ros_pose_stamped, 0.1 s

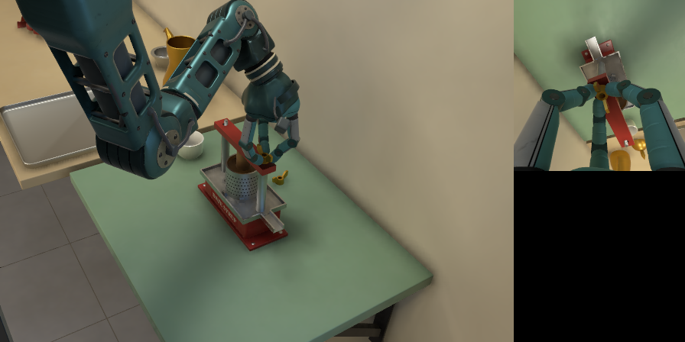R 413 164 195, 0 0 -100, -69 73 0, 13, tips 0 -12 152, 16 9 152, -12 7 152. Base. Camera 6 -535 792, 38 69 -62, 89 -45 5
pose: {position: {x: 0.4131, y: 0.1639, z: 0.1946}, orientation: {x: -0.370, y: 0.929, z: -0.002, w: 0.000}}
gripper: {position: 0.0129}
thumb: {thumb_x: 0.0000, thumb_y: -0.0123, thumb_z: 0.1520}
index: {index_x: 0.0156, index_y: 0.0090, index_z: 0.1520}
middle: {middle_x: -0.0120, middle_y: 0.0070, middle_z: 0.1517}
base: {forward: 0.0000, left: 0.0000, turn_left: 0.000}

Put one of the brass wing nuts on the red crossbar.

pose: {position: {x: 0.4131, y: 0.1641, z: 0.1935}, orientation: {x: -0.349, y: 0.937, z: -0.002, w: 0.002}}
gripper: {position: 0.0000}
thumb: {thumb_x: -0.0010, thumb_y: -0.0035, thumb_z: 0.1481}
index: {index_x: -0.0007, index_y: 0.0049, index_z: 0.1442}
middle: {middle_x: -0.0013, middle_y: 0.0021, middle_z: 0.1459}
base: {forward: -0.0002, left: 0.0000, turn_left: 0.000}
